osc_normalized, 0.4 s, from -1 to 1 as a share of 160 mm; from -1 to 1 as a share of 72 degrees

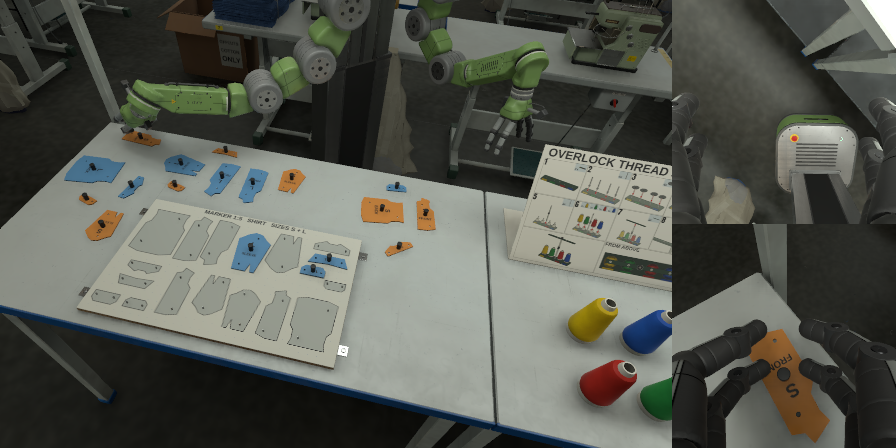R -214 -759 60, -72 -14 -68, -19 98 0, 24, tips 18 -20 147, 18 20 147, -18 20 146, -18 -20 147. L 467 194 85, 18 0 -98, 0 -100 0, 126, tips 18 74 147, 18 -74 147, -18 -74 147, -18 74 147. Base. Camera 1004 -854 826, -53 40 -75, 55 84 6

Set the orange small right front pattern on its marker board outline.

[0.007, -0.005, -0.079, 0.000, 0.000, 0.000, 0.62, 0.000, 0.000, 0.000, 0.000, 0.000, 0.000, 0.000, 0.000, 0.000, 0.000, 0.000, 0.000, 0.000, 0.000, 0.000, 0.000, 0.000, 0.000, -1.00, 0.000, 0.000, 0.000, 0.000, 0.000, 0.000, 0.000, 0.000, 0.000, 0.000, 0.000, 0.000, 0.000, 0.000, 0.000]
